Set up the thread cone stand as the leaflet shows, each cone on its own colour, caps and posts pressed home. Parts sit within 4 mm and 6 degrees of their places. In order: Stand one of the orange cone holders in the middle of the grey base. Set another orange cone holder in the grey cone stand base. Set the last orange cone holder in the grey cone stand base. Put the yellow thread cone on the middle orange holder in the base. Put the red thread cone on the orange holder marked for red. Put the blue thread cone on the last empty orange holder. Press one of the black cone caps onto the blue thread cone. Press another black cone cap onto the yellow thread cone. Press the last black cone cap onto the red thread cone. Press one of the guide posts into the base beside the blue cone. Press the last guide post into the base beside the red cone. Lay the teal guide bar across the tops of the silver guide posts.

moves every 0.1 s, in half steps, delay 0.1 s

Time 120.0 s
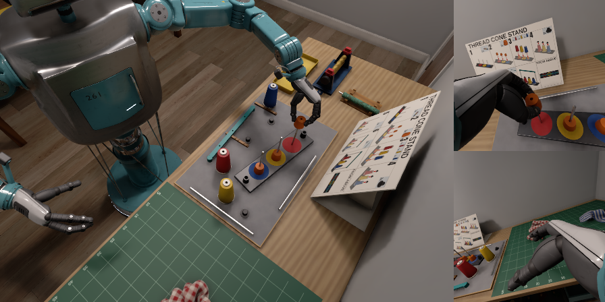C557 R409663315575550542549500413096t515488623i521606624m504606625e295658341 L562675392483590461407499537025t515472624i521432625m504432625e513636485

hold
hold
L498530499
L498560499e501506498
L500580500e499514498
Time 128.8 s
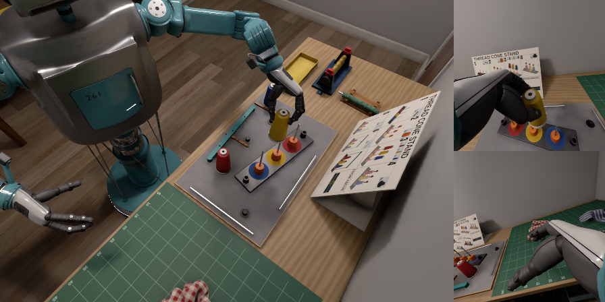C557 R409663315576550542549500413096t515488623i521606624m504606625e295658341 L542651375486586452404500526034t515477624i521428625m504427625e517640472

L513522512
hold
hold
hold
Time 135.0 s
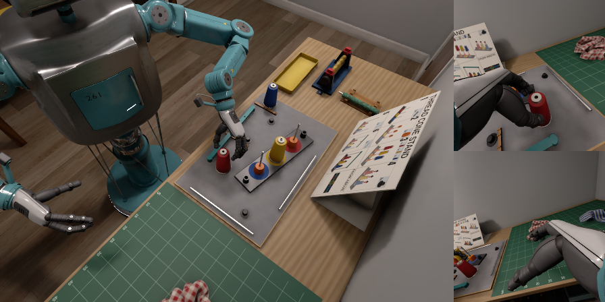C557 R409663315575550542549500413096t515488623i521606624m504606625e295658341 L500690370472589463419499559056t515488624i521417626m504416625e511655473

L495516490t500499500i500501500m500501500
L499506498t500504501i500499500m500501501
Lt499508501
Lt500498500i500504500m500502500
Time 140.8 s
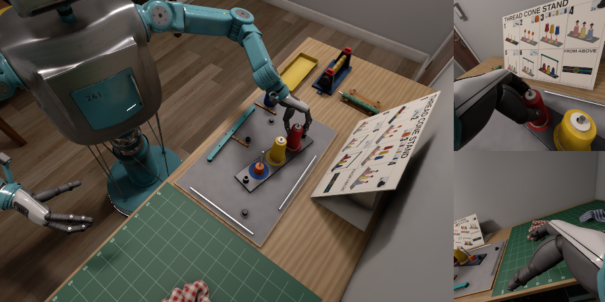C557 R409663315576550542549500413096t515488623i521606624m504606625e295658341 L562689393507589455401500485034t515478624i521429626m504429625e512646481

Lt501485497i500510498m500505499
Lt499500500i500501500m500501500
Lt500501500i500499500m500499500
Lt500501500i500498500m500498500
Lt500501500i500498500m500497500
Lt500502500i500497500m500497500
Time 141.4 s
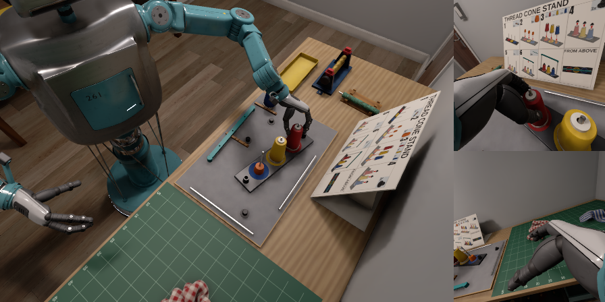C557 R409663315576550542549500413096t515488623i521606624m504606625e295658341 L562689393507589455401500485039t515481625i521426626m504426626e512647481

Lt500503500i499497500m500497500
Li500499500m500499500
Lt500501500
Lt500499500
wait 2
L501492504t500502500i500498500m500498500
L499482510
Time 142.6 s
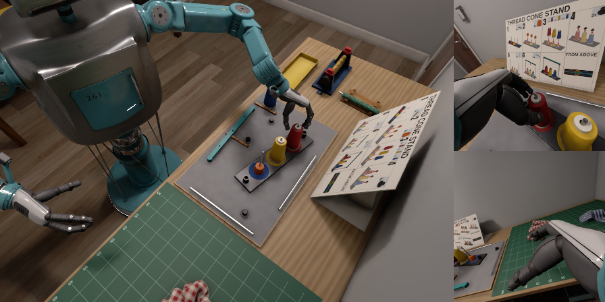C557 R409663315576550542549500413096t515488623i521606624m504606625e295658341 L562684395507589455401500485050t515485625i521421626m504421626e512642484

L497462547499524502500t500501500i500499500m500499500
L498488543499534502500t500502500
L498500541498540501500i500499500m500499500
L498502541498540501500i500499500m500499500
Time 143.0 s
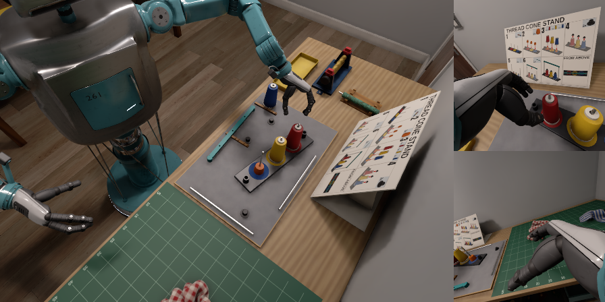C557 R409663315576550542549500413096t515488623i521606624m504606625e295658341 L561677404499589454400499501052t515487625i521420626m504419626e509626495

L498502541498540501500e479446523
L499504539499540502500t500501500i500499500m500499500
L500502537499538502500
L499504539498538499500i500499500m500499500
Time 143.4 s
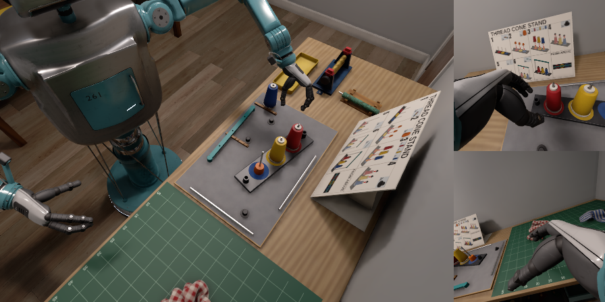C557 R409663315576550542549500413096t515488623i521606624m504606625e295658341 L560677413485588456405498530054t515488625i521419626m504419626e505614500

L499502539498540499500
L500502537498540501500t500501500i500499500m500499500
L496504534499542502500
L496504536500542500500t500501500i500499500m500499500
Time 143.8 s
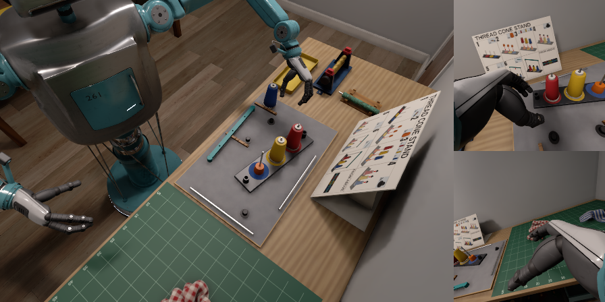C557 R409663315576550542549500413096t515488623i521606624m504606625e295658341 L560678422473588460416499554055t515489625i521418626m504418626e503615502

L496502536498540499500
L495502538498540501500t500501500i500499500m500499500
L497504539499540502500
L498506537500540500500t500502500i500498500m500499500
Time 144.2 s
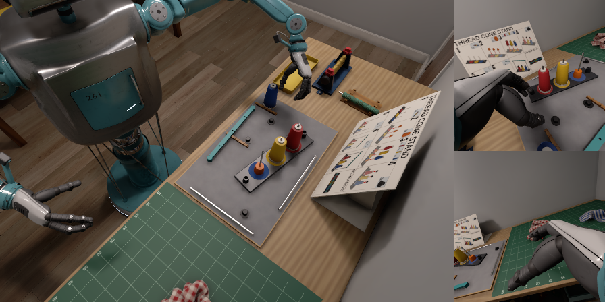C557 R409663315576550542549500413096t515488623i521606624m504606625e295658341 L559678430462587469435499576057t515489625i521417626m504417626e505619501

L498504537500540500500
L498504537499540502500m500499500
L497504539499540502500m500499500
L496504536500538500500m500499500
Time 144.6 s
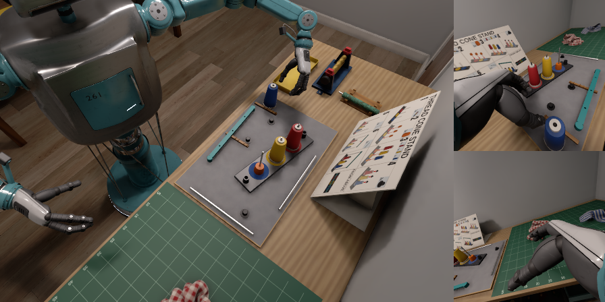C557 R409663315576550542549500413096t515488623i521606624m504606625e295658341 L558679439454587482463500593060t515491625i521415626m504416626e509627495

L496504534500536500500
L496504528499530502500
L497502516499518502500
L498500506502508501500
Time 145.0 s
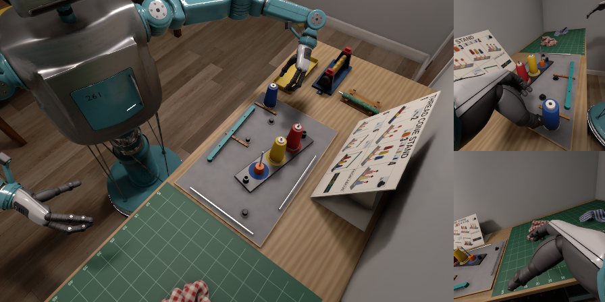C557 R409663315575550542549500413096t515488623i521606624m504606625e295658341 L557680446450586492485501599061t515491625i521415626m504415626e512631488

hold
hold
hold
L484522497
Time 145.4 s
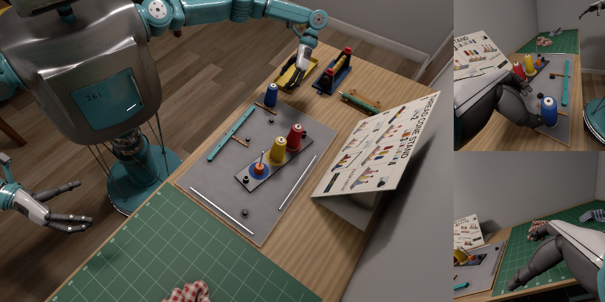C557 R409663315575550542549500413096t515488623i521606624m504606625e295658341 L557680446450587494487500599061t515491625i521415626m504415626e513632488

L466542496t501499500i500501500m500501500
L459548496t501497500i500502500m500502500
L466542496t500499500i500501500
L474536495t500497500i500502500
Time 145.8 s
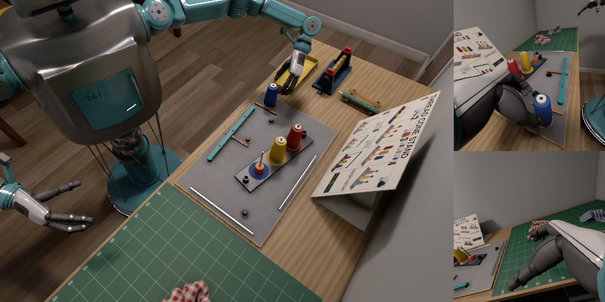C557 R409663315576550542549500413096t515488623i521606624m504606625e295658341 L551688446450587494487500599058t515490625i521416626m504416626e510629494

L480528496t501486498i500509499m500506499
L490516499t500499500i500501500m500501500
L496506501t500502500i500499500
Li500497500m500499500
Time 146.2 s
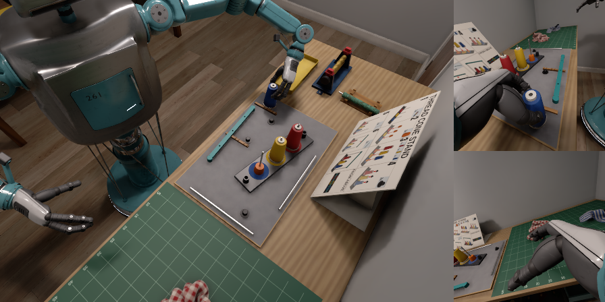C557 R409663315576550542549500413096t515488623i521606624m504606625e295658341 L547693445450587494487500599046t516482624i521422625m504420625e509628495

Lt500497500i500504500m500503500
Lt500490500i500510500m500509500
Lt500488500i500512500m500512500
Lt500499500i500502500m500502500
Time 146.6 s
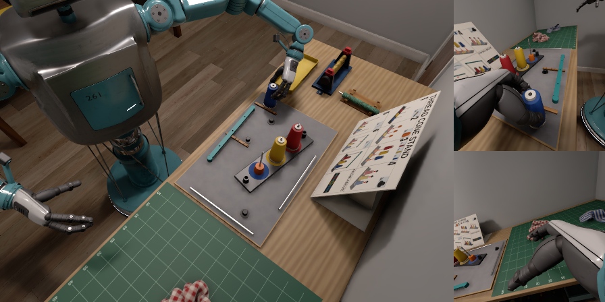C557 R409663315576550542549500413096t515488623i521606624m504606625e295658341 L547693445450587494487500599045t515483625i521423626m504422625e509628495

Lt500491498i500505499m500502499
Lt502477493i499513496m501505497
Lt503465488i499521493m501511496
Lt503468489i499521494
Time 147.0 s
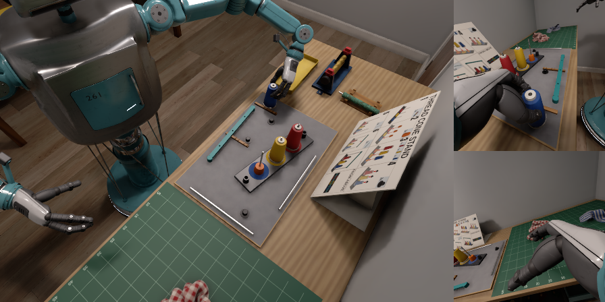C557 R409663315575550542549500413096t515488623i521606624m504606625e295658341 L547693445450587494487500599035t515477624i521427625m504426625e509628495

Lt503468489i499524493m500513497
hold
Li499523493
hold
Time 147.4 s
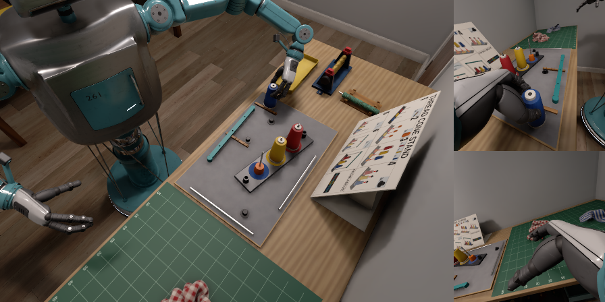C557 R409663315576550542549500413096t515488623i521606624m504606625e295658341 L547693445450587494487500599034t515477624i521428625m504427625e509628495

hold
L499476496500498500500
L498452487500494500500
L491440458500486500500
L486442433500476500500
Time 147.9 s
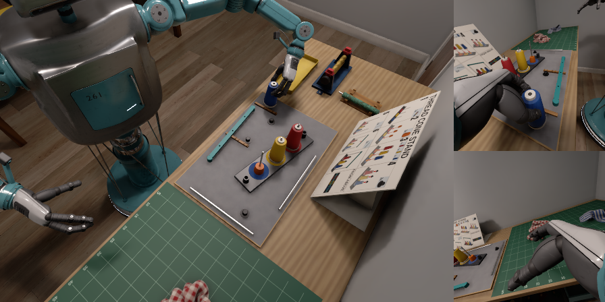C557 R410663315575550542549500413096t515488623i521606624m504606625e295658341 L547688444450587493486500599034t515477624i521428625m503427625e508626497

L484440418498470499500
L483440416498468499500
L481440415500468500500
L480440413500468500500
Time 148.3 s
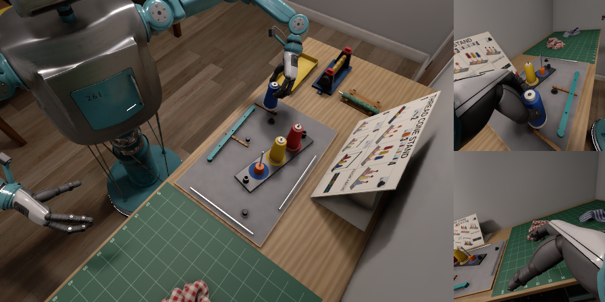C557 R409663315575550542549500413096t515488623i521606624m504606625e295658341 L544676428453587484467500594034t515477624i521428625m503427625e505619500

L482440413498468501500
L481442415498470501500
L481442415499470502500
L480442413500468500500t504467488
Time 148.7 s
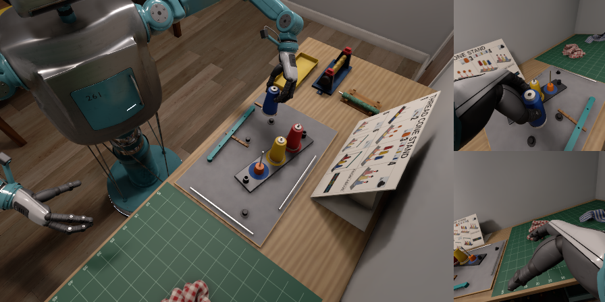C557 R409663315575550542549500413096t515488623i521606624m504606625e295658341 L540663410458587474447500585034t515477624i521428625m503427625e505617500

L480442413500468500500
L482444413498468499500e535560444
L483456410498464501500e537566423
L482472405498464499500e537558409
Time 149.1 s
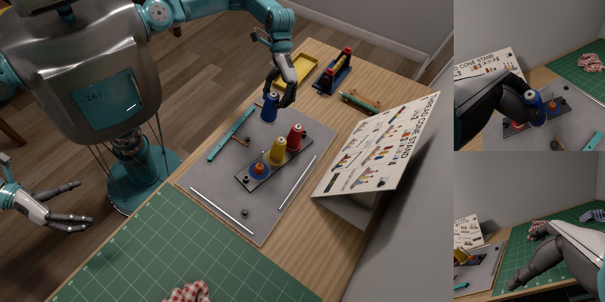C557 R409663315575550542549500413096t515488623i521606624m504606625e295658341 L536652391465587465430500571034t515477624i521428625m503427625e511626492

L479504406500464500500
L480530411500466500500
L484540427498470499500
L488538447498478499500
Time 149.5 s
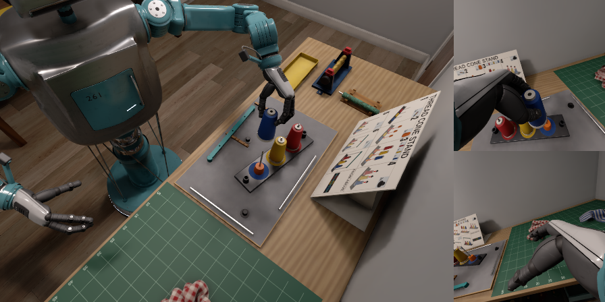C557 R410663314575550542549500413096t515488623i521606624m504606625e295658341 L532651372474587458414499551034t515477624i521428625m503427625e517638473

L494524471500488500500
hold
L500500500
hold
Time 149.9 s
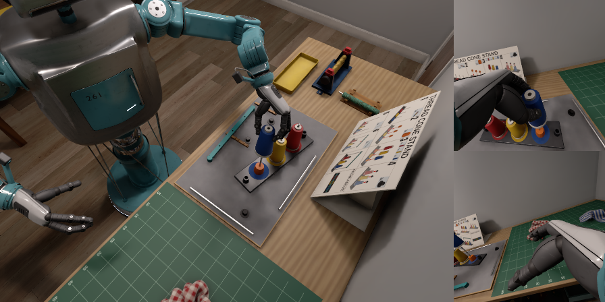C557 R409663314575550542549500413096t515488623i521606624m504606625e295658341 L530656364479587455409500542034t515477624i521428625m503427625e517642465

hold
L499514502501500498500
L499532504502500499500
L499556502502500499500
